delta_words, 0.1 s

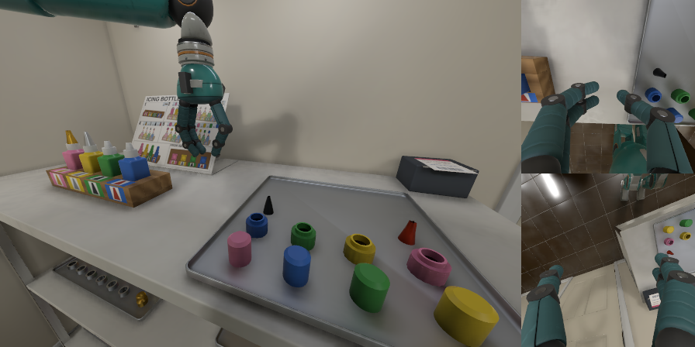R 429 -161 -66, 1 100 0, -78 0 63, 126, tips 0 -75 146, 12 74 147, -12 74 147. L -112 74 356, 1 100 0, 93 0 -36, 25, tips 0 21 146, 12 -21 147, -12 -21 147. Base. Head 39 20. Camera 206, 0 34 94, 100 0 0

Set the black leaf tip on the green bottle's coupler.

R right 0 tipaway 0i500500500m500500500 L right 49 down 11 near 15 tipaway 0 open 1t500500500i500500500m500500500 B500500500
